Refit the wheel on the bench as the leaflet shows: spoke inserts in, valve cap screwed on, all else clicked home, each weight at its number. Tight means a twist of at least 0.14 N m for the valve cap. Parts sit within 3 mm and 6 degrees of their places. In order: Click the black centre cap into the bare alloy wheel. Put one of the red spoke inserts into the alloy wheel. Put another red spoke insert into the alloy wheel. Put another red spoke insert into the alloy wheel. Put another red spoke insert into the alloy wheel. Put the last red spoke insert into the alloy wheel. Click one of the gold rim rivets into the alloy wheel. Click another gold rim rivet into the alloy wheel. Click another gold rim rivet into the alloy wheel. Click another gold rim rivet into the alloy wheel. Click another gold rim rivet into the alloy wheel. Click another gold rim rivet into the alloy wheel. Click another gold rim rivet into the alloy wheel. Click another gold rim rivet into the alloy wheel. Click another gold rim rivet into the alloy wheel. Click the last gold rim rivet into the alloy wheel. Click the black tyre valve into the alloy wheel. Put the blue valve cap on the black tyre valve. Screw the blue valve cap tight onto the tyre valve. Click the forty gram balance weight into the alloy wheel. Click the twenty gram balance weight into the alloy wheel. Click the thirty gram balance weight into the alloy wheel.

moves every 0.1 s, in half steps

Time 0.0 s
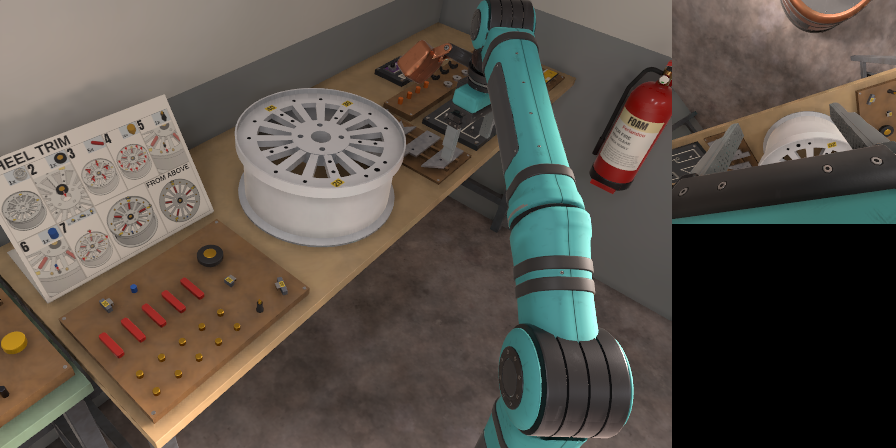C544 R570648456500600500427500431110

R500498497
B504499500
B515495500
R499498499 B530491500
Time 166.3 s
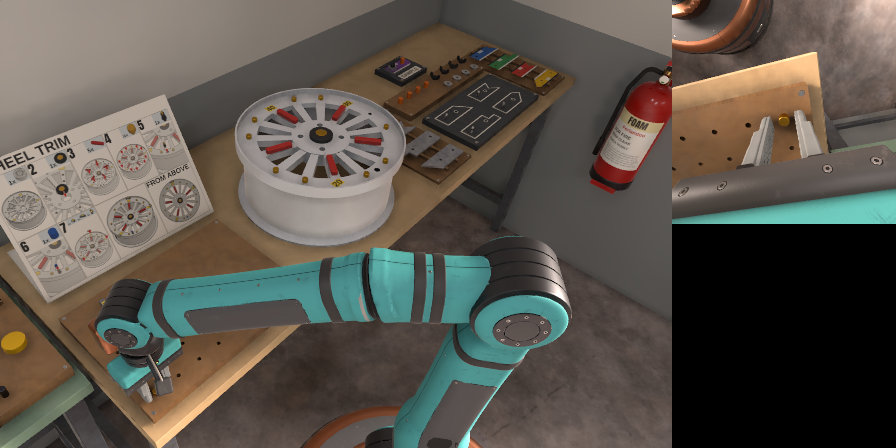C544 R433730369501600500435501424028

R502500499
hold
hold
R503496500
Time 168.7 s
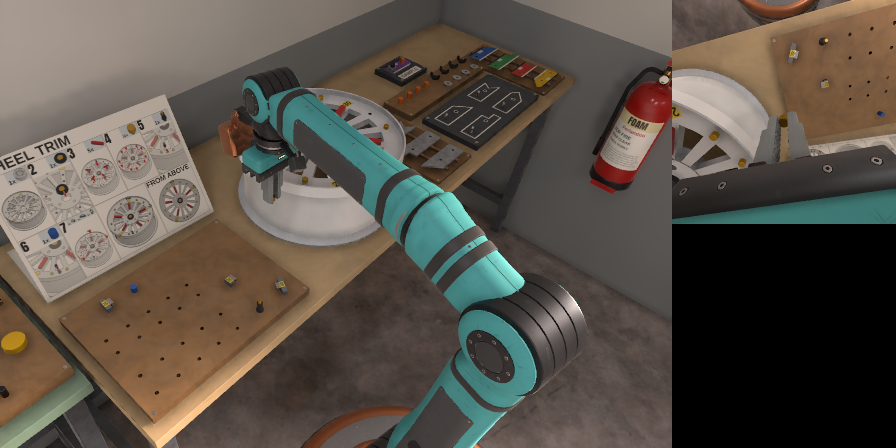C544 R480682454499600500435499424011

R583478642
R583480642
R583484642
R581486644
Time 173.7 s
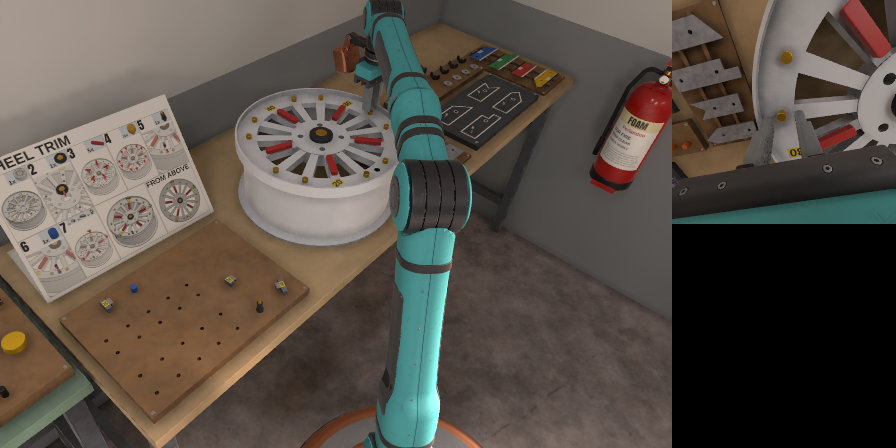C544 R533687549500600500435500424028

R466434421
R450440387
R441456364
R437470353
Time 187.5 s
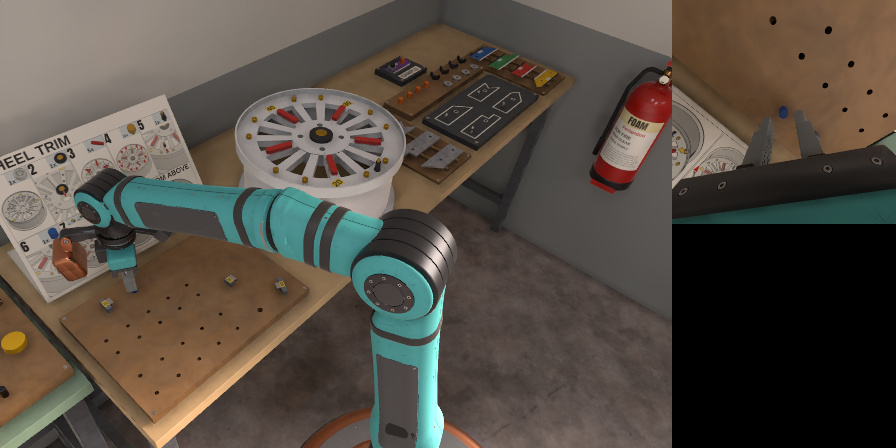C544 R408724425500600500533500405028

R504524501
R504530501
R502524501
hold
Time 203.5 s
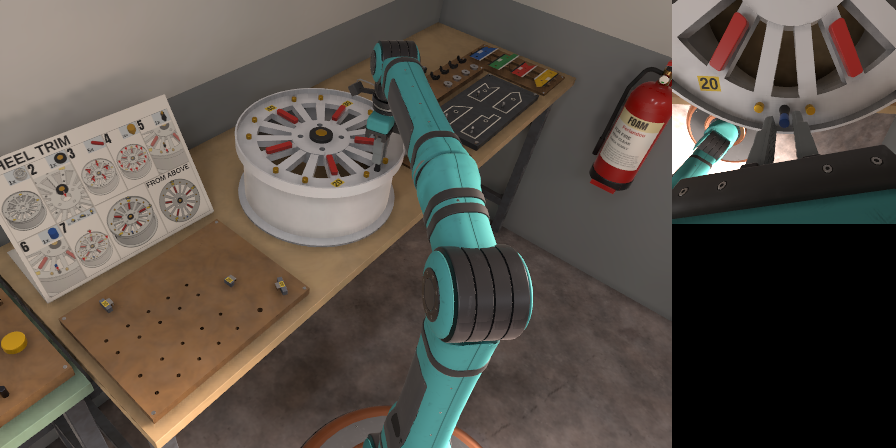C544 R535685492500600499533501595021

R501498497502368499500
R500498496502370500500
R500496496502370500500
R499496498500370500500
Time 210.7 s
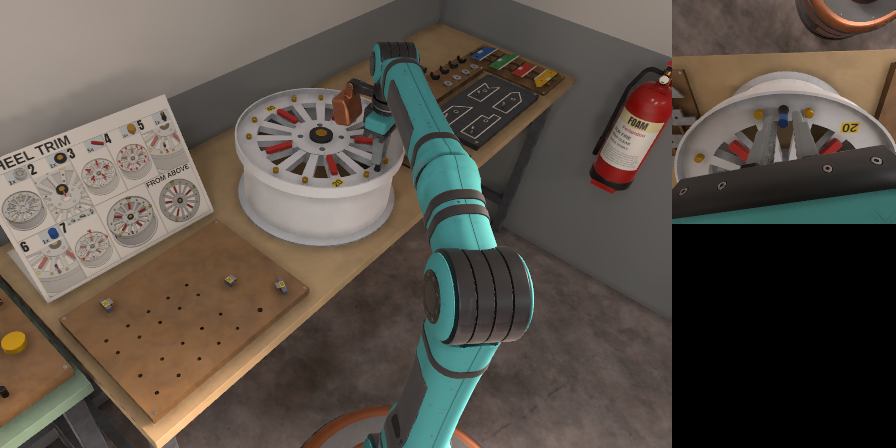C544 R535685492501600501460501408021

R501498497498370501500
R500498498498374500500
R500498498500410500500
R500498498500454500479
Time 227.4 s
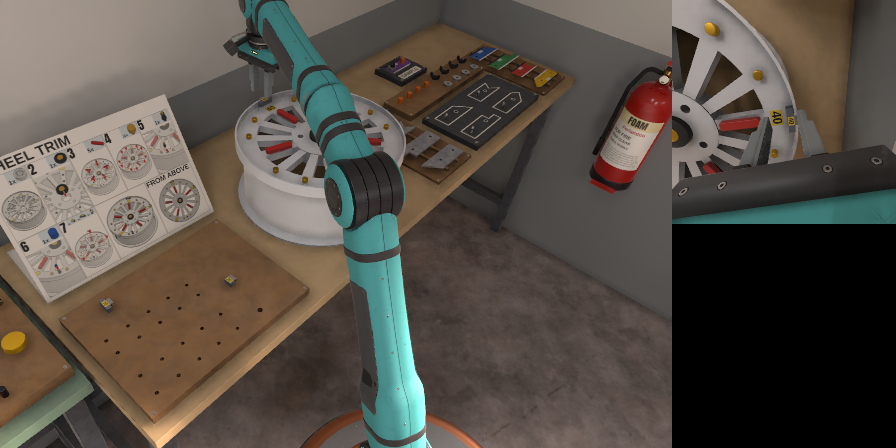C544 R464681545499600500416499555032

R492458359500446500500
R491476347500442500500
R490492345500440500500
R492502345500440500500
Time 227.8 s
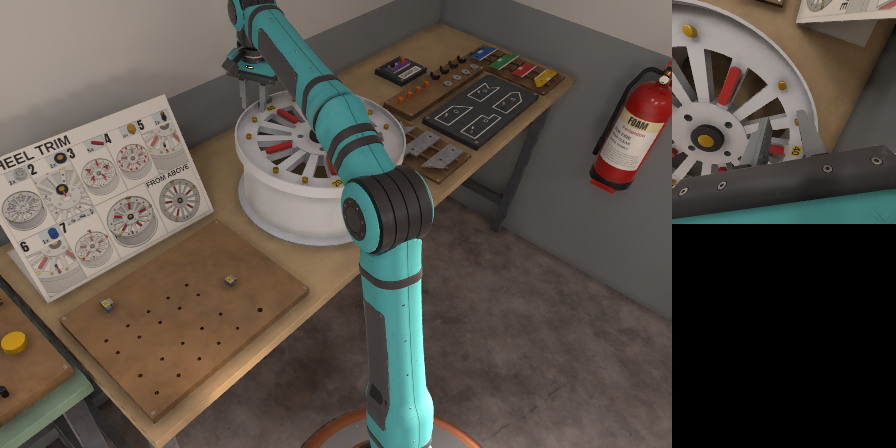C544 R462677518499600500402499521032

R492512345500440500500
R493518345500440500500
R491526346500442500500
R492532348500442500500
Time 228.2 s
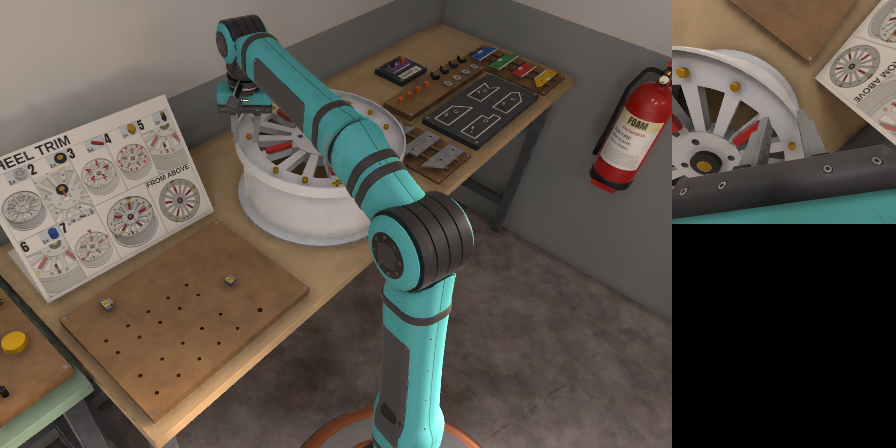C544 R460681491500600500401500484032

R492538350498442500500
R493544351498444500500
R493552355497444501500
R493562359499446502500
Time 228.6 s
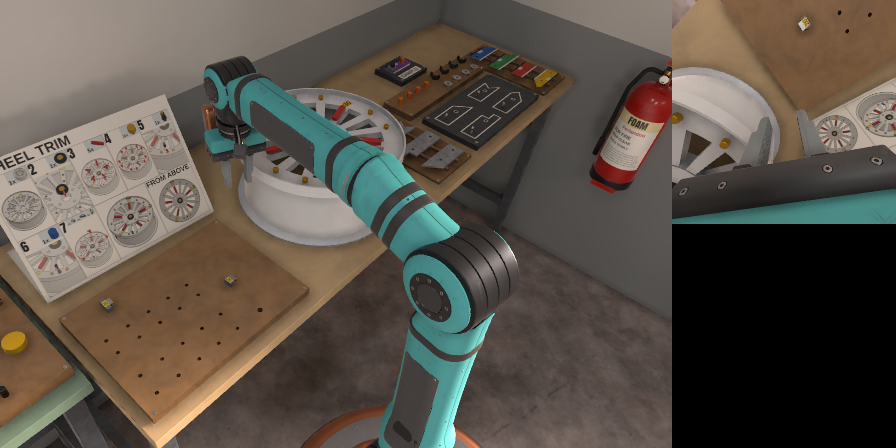C544 R459690464500600500413500450032

R493572366499448502500
R493582373500452500500
R494594385500456500500
R495600403499462502500
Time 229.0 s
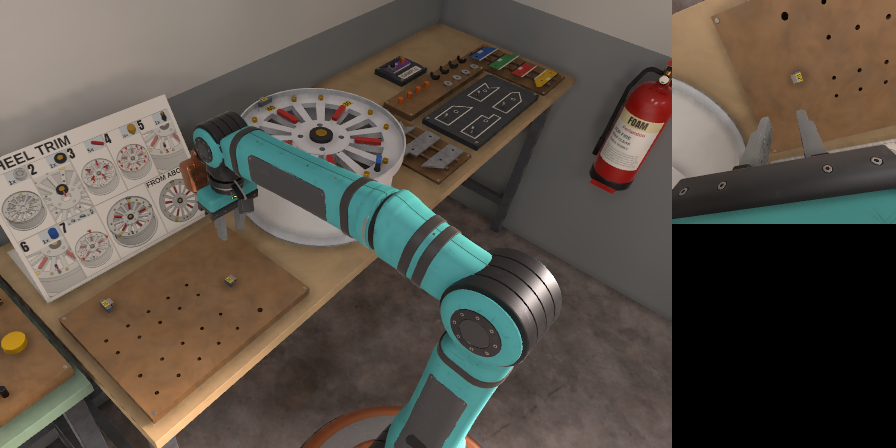C544 R458705442500600500432500427032

R496600428499472501500
R498590452498482501500
R499574473498490501500
R499556486
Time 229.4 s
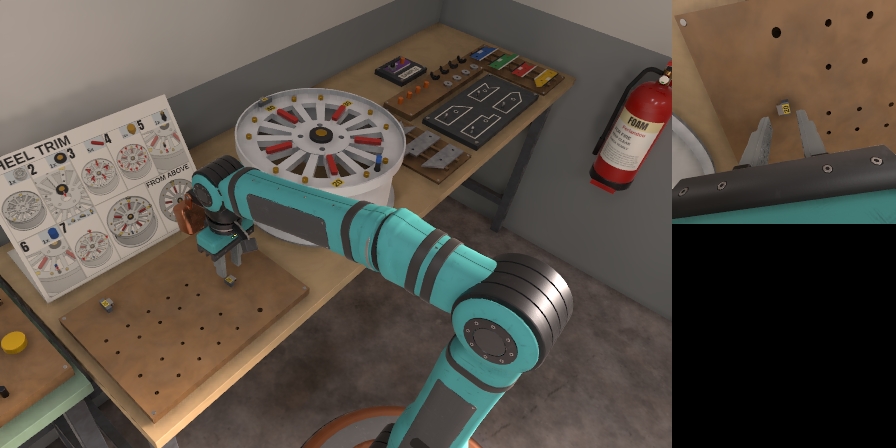C544 R457721434500600500441500419032

R501532494
hold
R502502499
R502498499
hold
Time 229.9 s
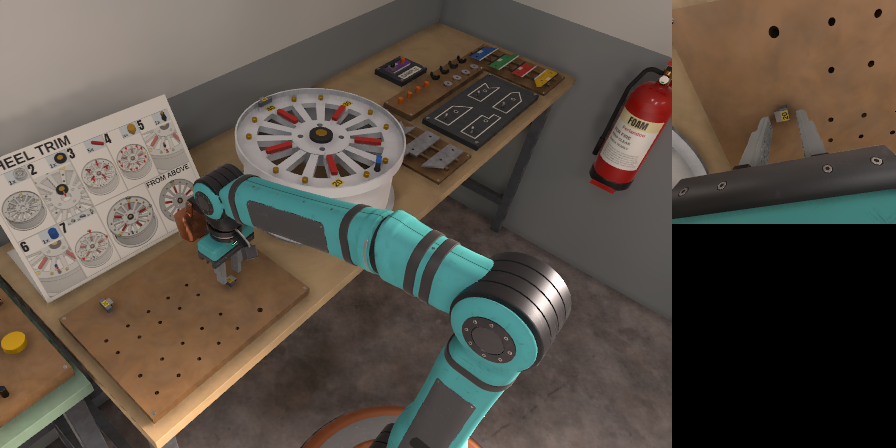C544 R457724434500600499441499419032

hold
hold
R503498500
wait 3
R501514502
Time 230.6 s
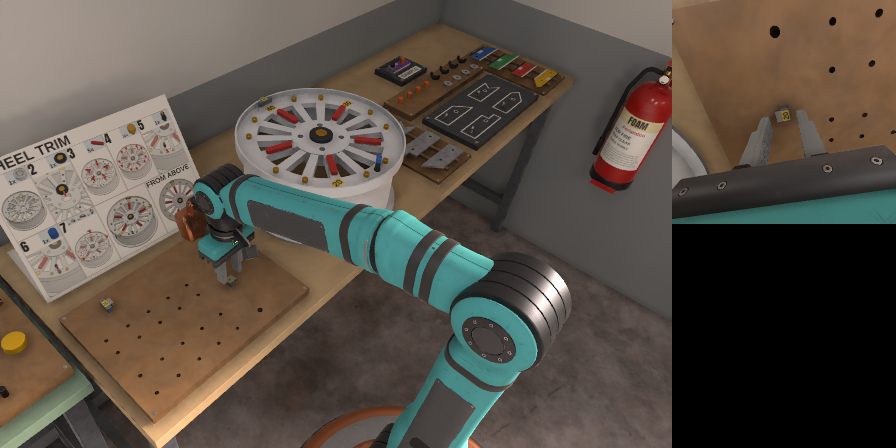C544 R457725434500600499441499419032

R501528502500498500500
R501532502
R501524502
R503512500
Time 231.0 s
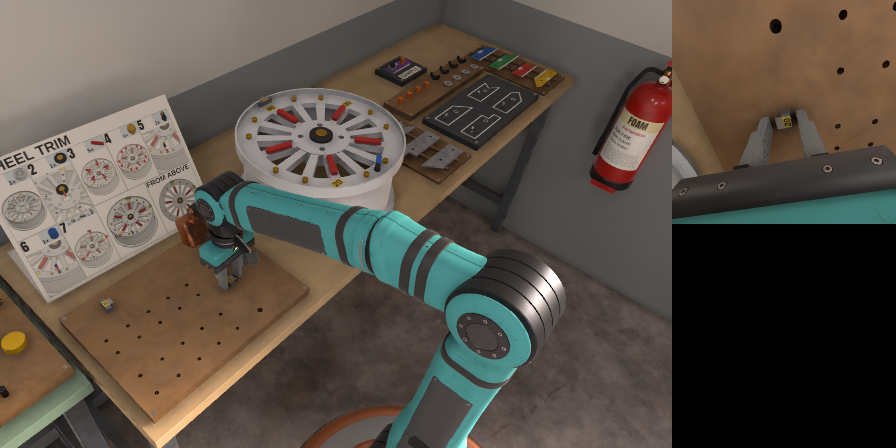C544 R457730434500600499441499419032

R502504499500500500468
R502500499
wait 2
R502496499
R502490499
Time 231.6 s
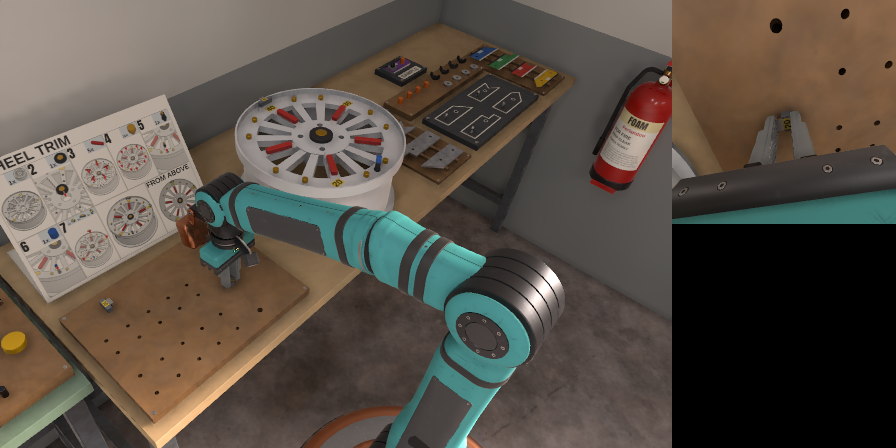C544 R457730434500600499441499419017

R502478499
R504454502500504500500
R511428505500512500500
R526400516500528500500
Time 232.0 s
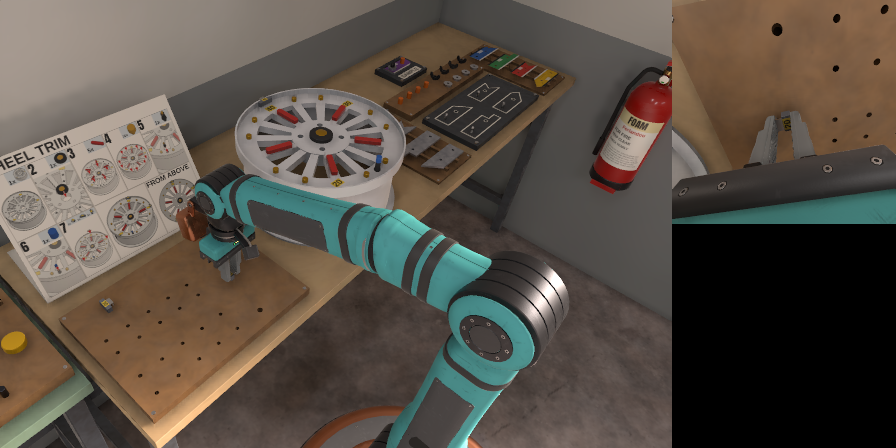C544 R458724435500600499439499421017

R542380526500546500500
R561376538500568500500
R573380546500582500500
R582394551501592498500
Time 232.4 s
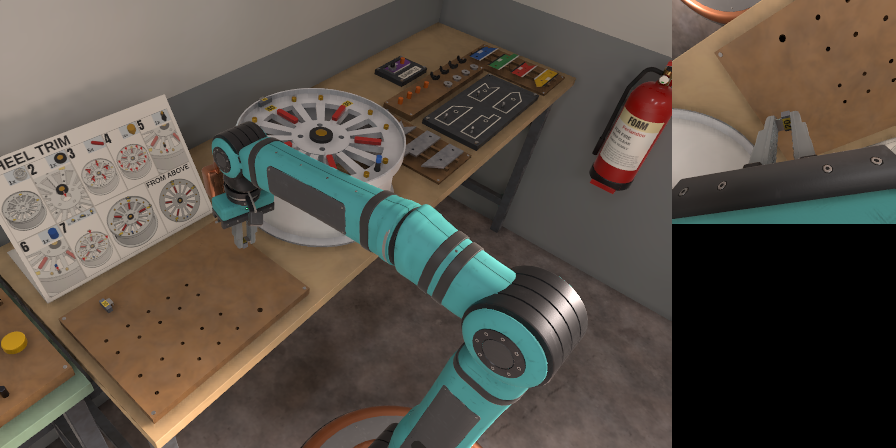C544 R467702441499600499415498448017

R586408555499596497500
R588422555499596497500
R587432555500596498500
R587440555500596498500
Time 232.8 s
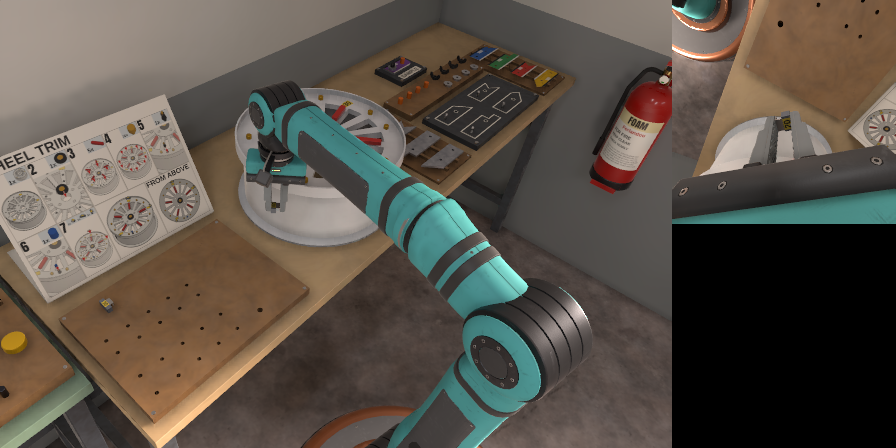C544 R482687451498600499400498505017

R585448556502598498500
R585458556500598498500
R586466556499598498500
R587480555499598498500
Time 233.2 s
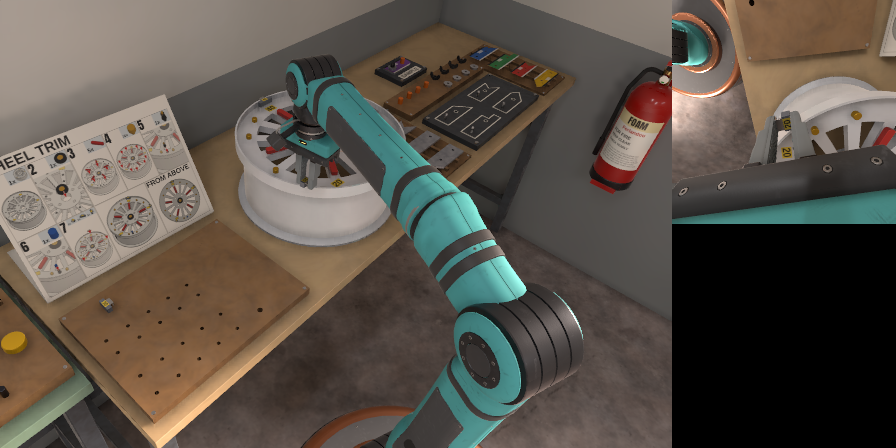C544 R497679461498600500421499561017

R584492554500596497500
R576516548500586497500
R565536540501572498500
R544546527501548498500
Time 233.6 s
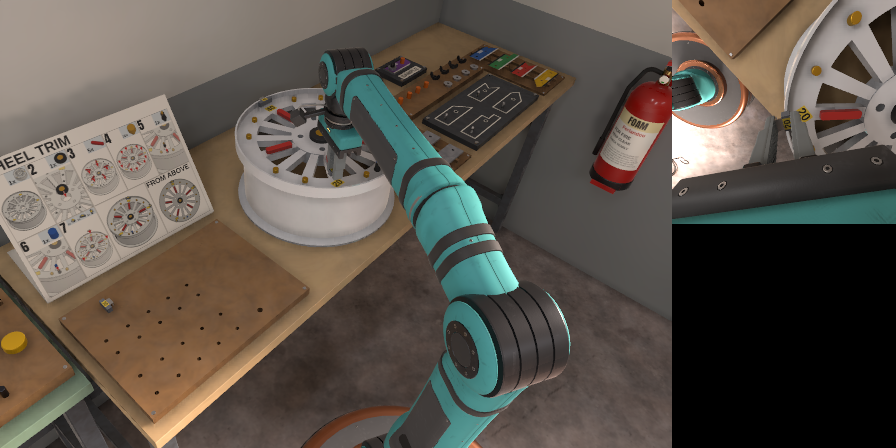C544 R511681470499600500464500593017

R525544514501526498500
R509528505
hold
hold
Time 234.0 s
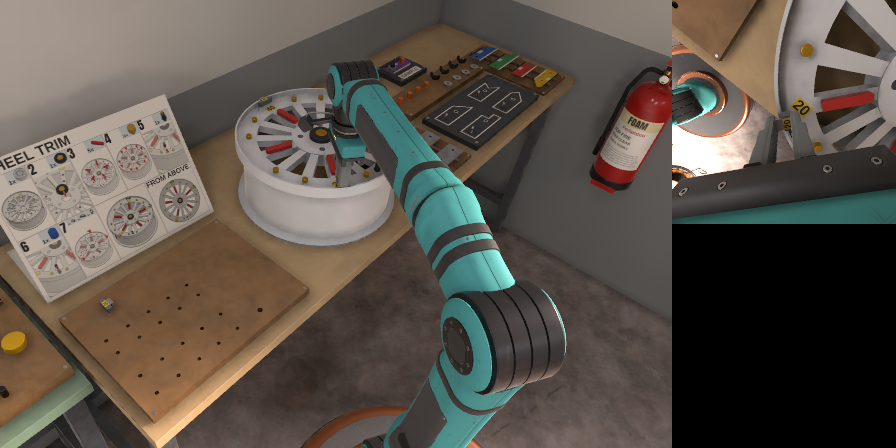C544 R514687472500600500475500597017

hold
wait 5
R499508498
R499516498
R499514498
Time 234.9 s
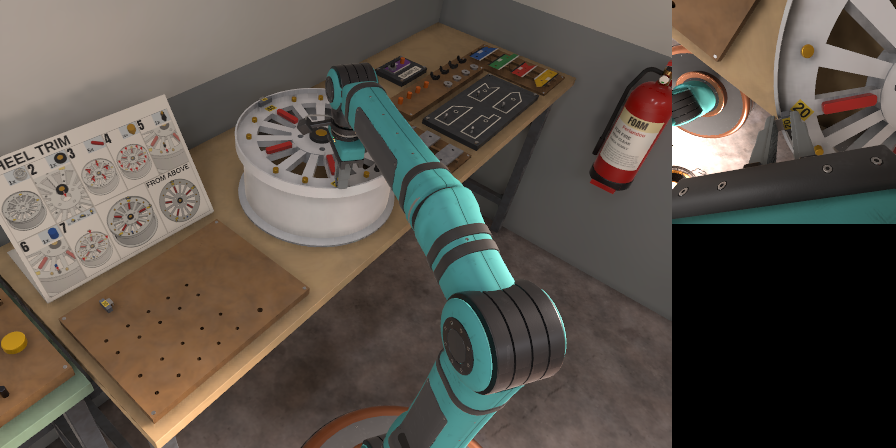C544 R514689472500600500475500597017

R502508494
R502510494
R502518494
R501522498
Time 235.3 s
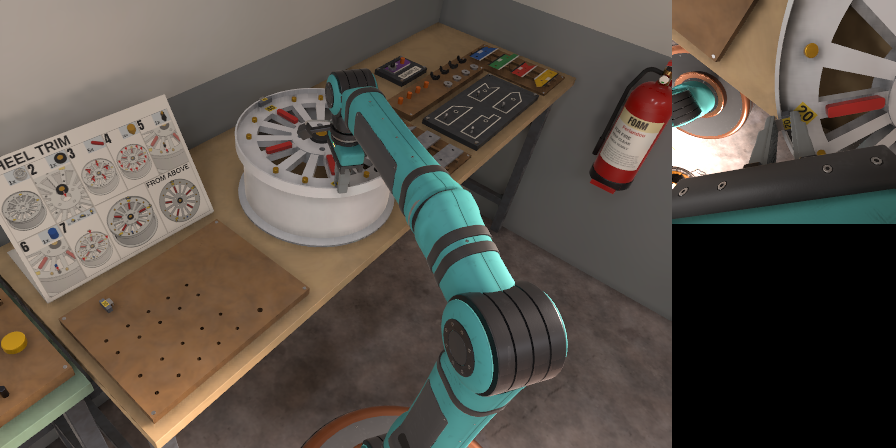C544 R514691471500600500475500597017

R501522498
R499522498
hold
R499514496
R499504496
R499498496
R499492496
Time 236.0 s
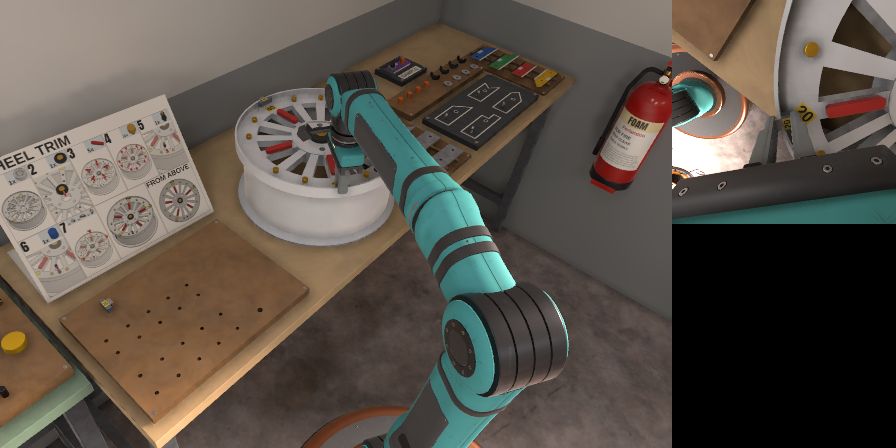C544 R514692472500600501475499597017

hold
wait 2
R499494496499502502515
R499496496
hold
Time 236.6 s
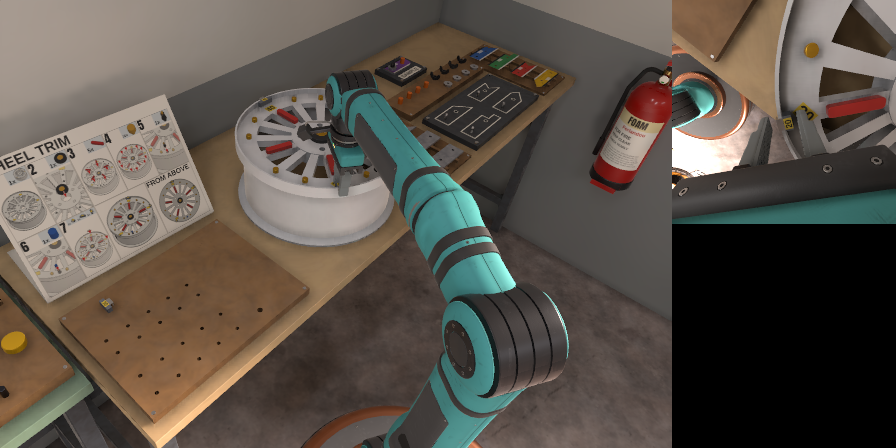C544 R514691471500600501475499597032

R500494498
R500484500
R497474497500498500500
R482462489500490500500
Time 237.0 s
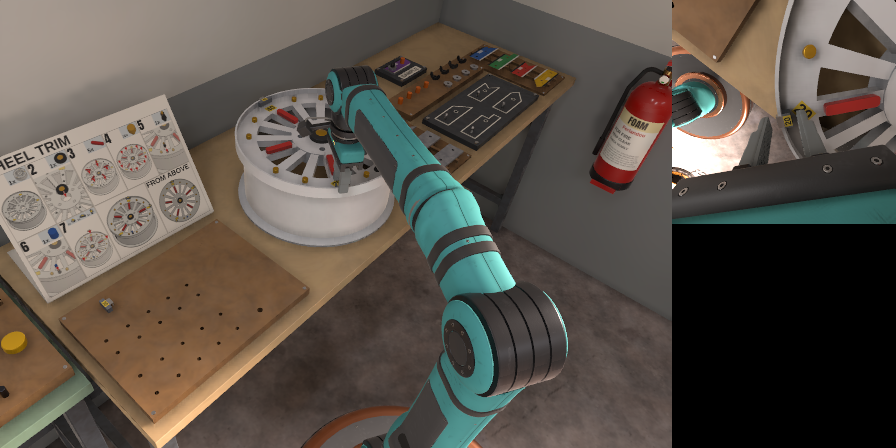C544 R513689471499600501475499597032

R460458477500478500500
R424464460500458500500
R394478445500442500500
R373494435500432500500
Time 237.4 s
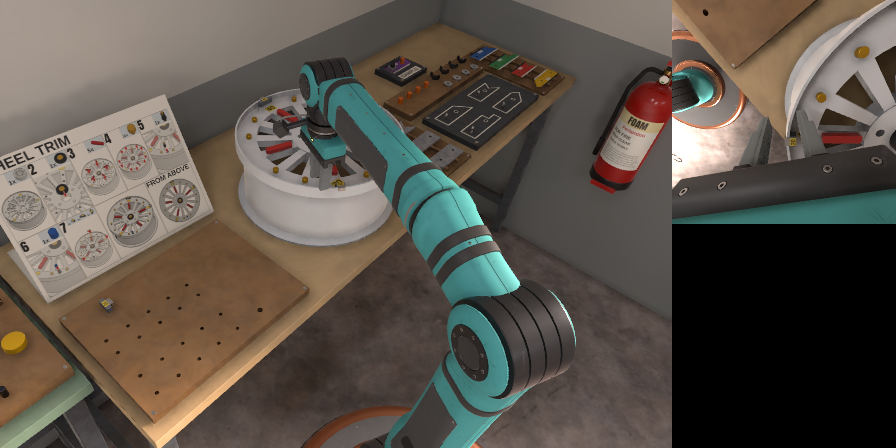C544 R499683464500600501450499587032

R365506431499428502500
R363514429499426502500
R362520429499424502500
R362526430499426501500
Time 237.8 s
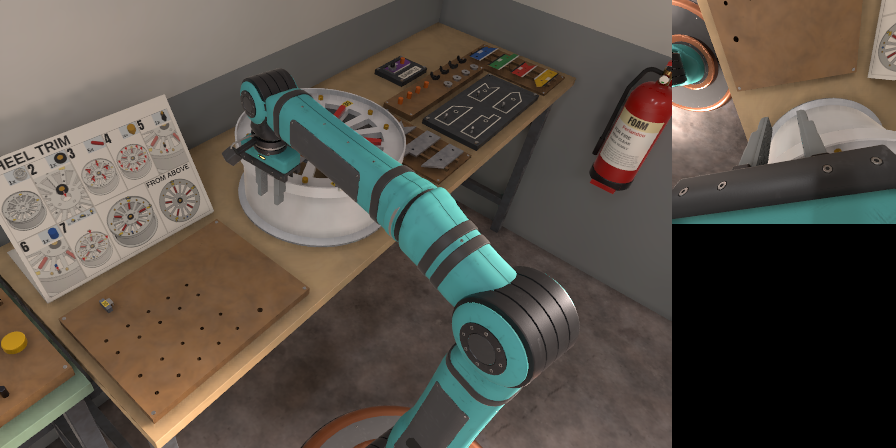C544 R474686452500600500417500555032

R364530432498426501500
R365534430499426503500
R366536432499426503500
R367540432499428502500
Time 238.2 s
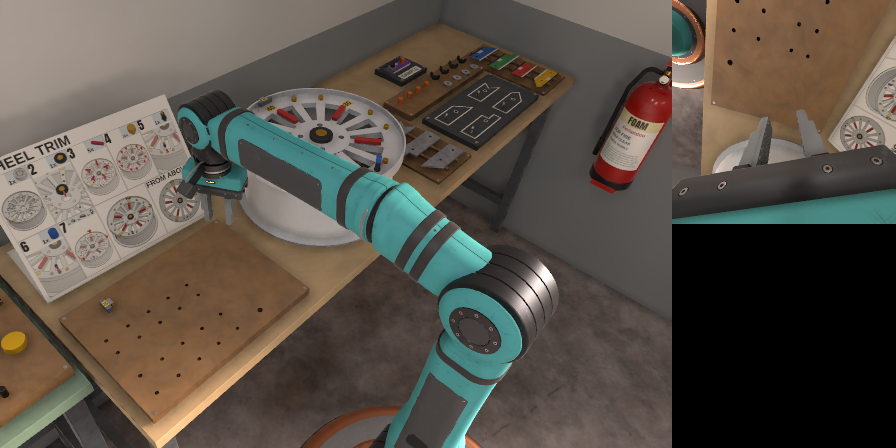C544 R450692440500600500401500512032

R368542432498430502500
R369548432498430502500
R369550432498430502500
R370556435500430502500
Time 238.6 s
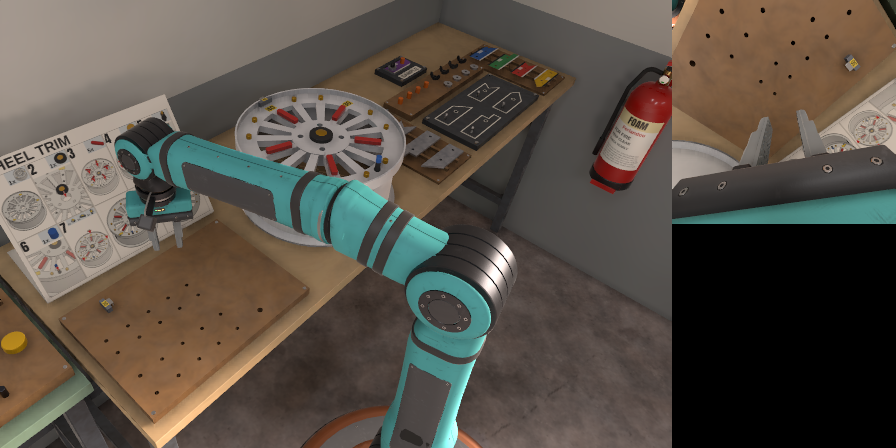C544 R426701429501600500405500469032

R374562437499432502500
R381568441499436502500
R392572444499440502500
R412574455499452502500
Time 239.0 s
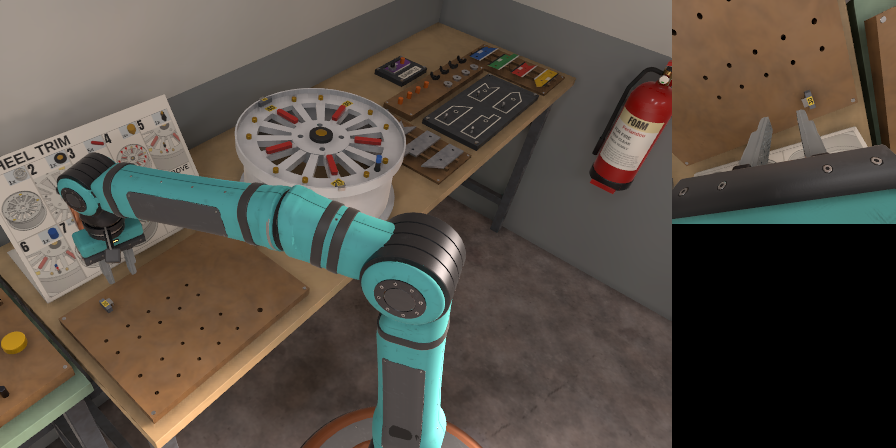C544 R405713418501600500424501435032

R433570465499464502500
R460560479499478501500
R479546490499488501500
R494526497500494503500
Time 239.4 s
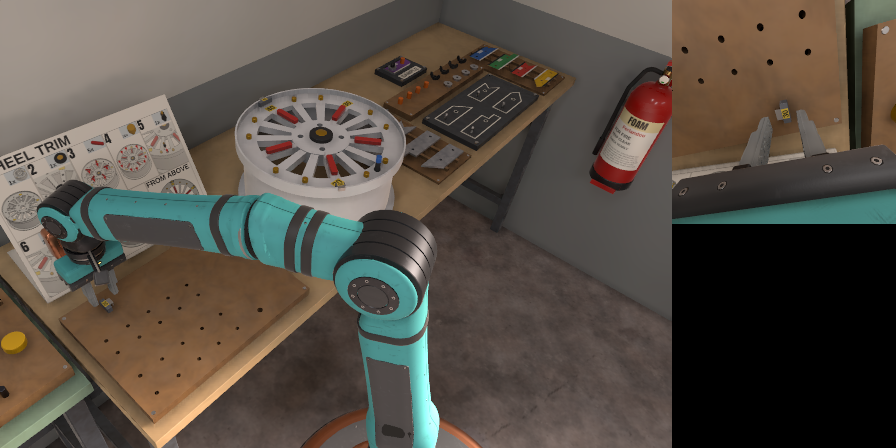C544 R398724415501600500434500425032

hold
R502502499
hold
hold
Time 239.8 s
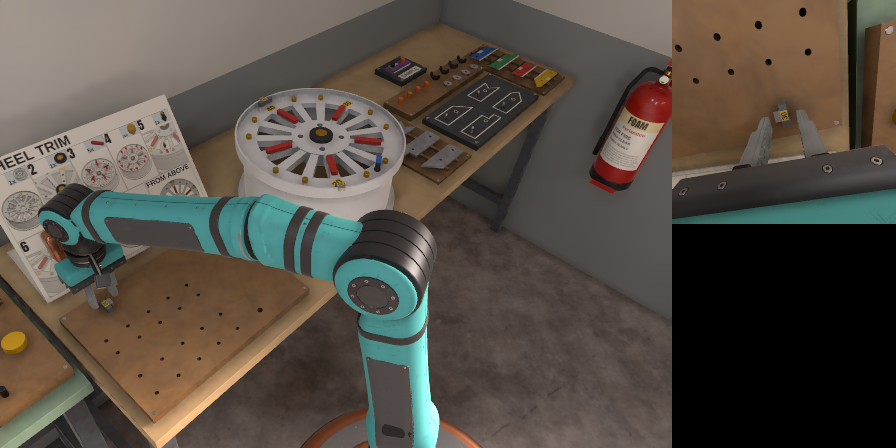C544 R398725414500600500434500424032

hold
hold
R504496502
R505496503
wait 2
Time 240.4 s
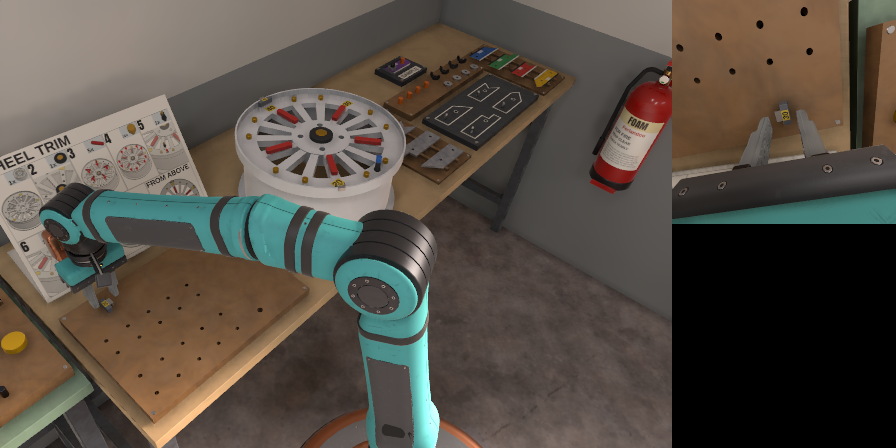C544 R398725415500600500434500425032

hold
R503512500
R504524502
R504530502
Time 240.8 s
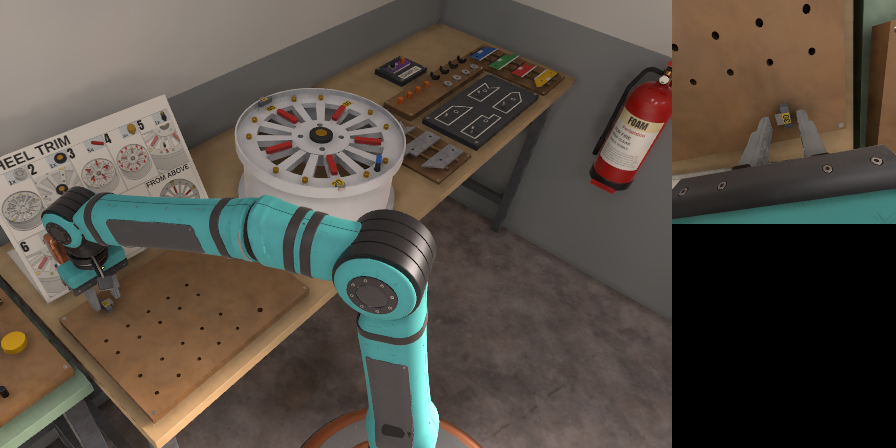C544 R398728415500600500434500425032

R504522502
R503512500
R503504500500500500468
hold
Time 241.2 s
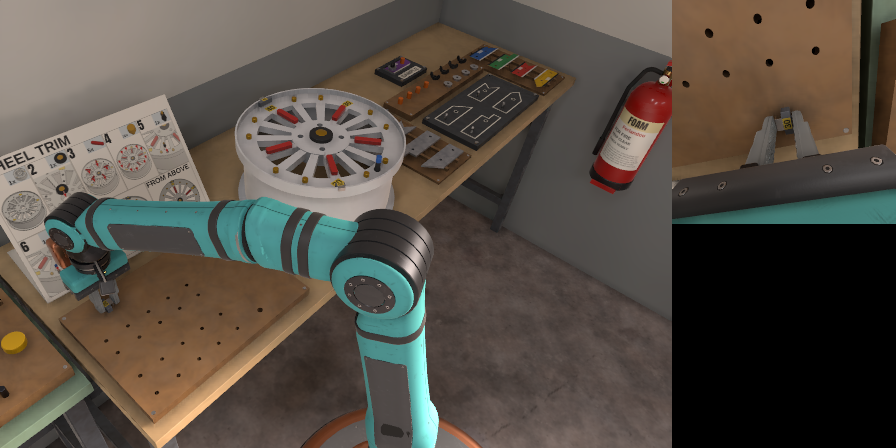C544 R398730415500600500434500425018

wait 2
R502496499
R502488499
R503476500
R509450508
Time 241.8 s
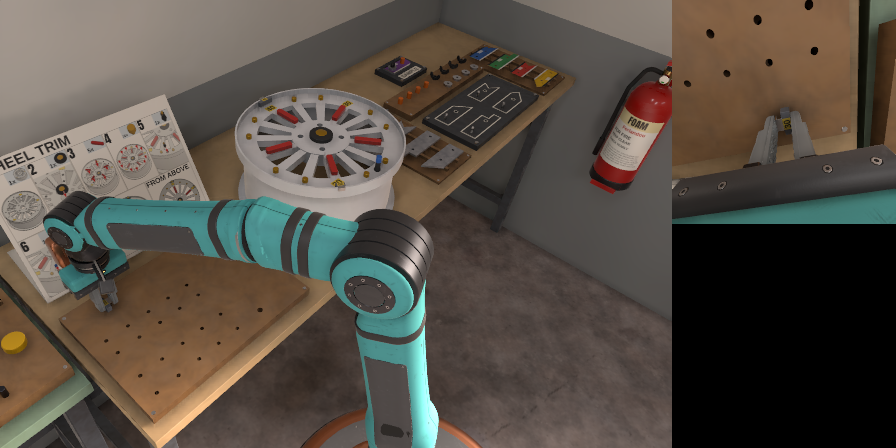C544 R398729415500600500434500425018

R517424520498498501500
R537400542498496501500
R556392565500496500500
R575394589500494500500
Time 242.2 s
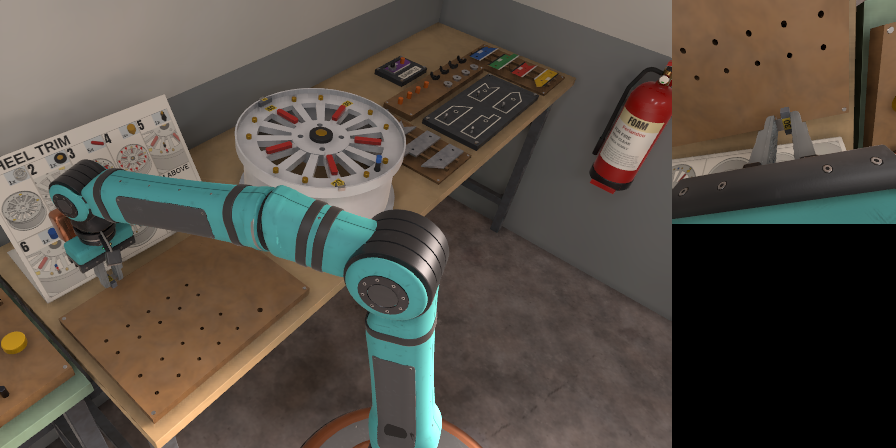C544 R403714421500600499436499423018

R586404603502494499500
R593418613502492499500
R597426617502492499500
R599436620502492499500
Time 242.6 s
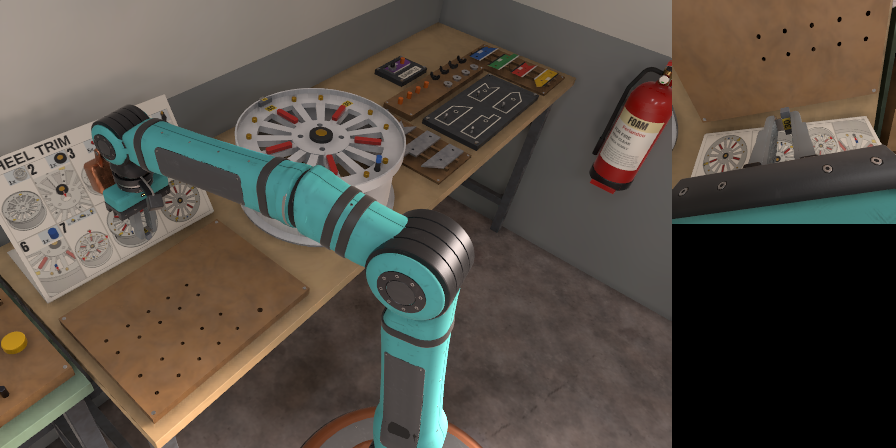C544 R419698441499600499439499421018

R602442621502492499500
R604448622502492499500
R605452624502492499500
R603458625502492499500
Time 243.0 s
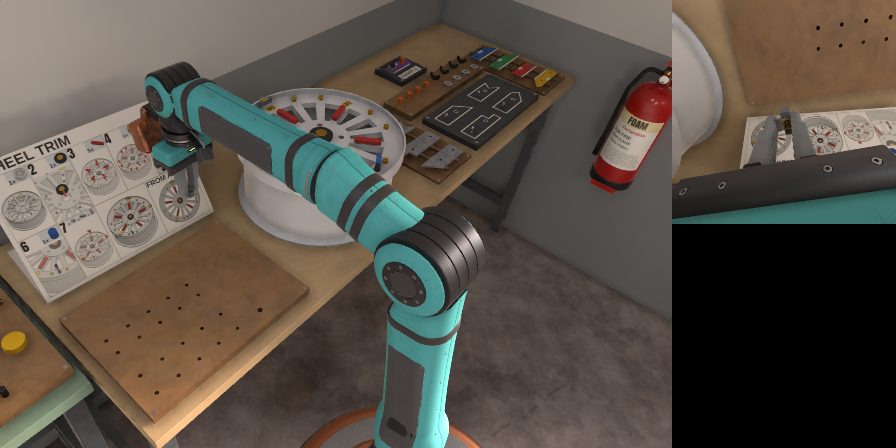C544 R437689462499600499443498418018

R604462627502492499500
R606466626502492499500
R606468626502492499500
R605472628501492497500
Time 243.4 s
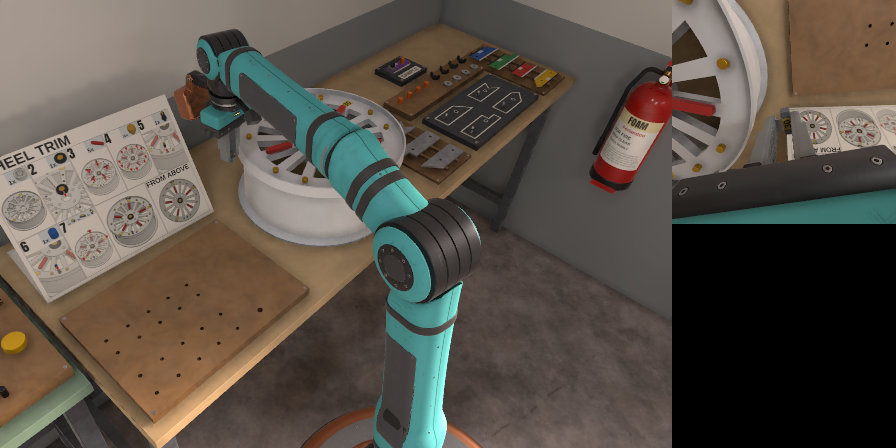C544 R455682485499600499447498415018

R607474627501492497500
R606478630501492497500
R607480628502492499500
R607484628502492499500
